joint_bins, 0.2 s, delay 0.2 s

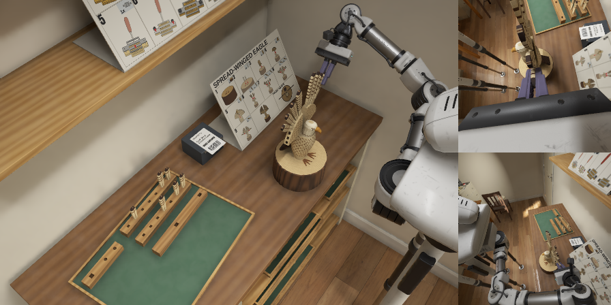R joints 85 103 -75 75 -34 110 97, 628 -266 1197, -4 70 -71, 100 4 -2, 6. Torso joints 671. Base. Camera 187 813 2209, 39 -50 -78, -80 -60 -1

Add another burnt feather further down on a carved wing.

128 127 128 131 128 126 129 0 128 128 128 128
